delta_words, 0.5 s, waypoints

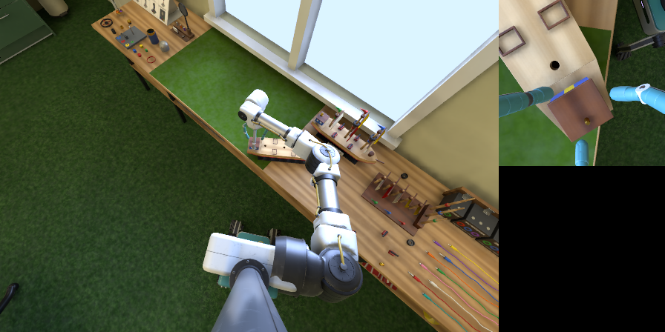R 27 1069 554, -1 99 -13, -91 -6 -40, 72, tips 0 -42 200, 36 21 199, -36 21 200. Base. Camera 1194, 0 93 36, 100 0 0

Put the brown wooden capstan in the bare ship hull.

R right 93 up 31 near 56 tipaway 2 cw 3 tipright 1 open 1t500500500i500500500m500500500 B500500500
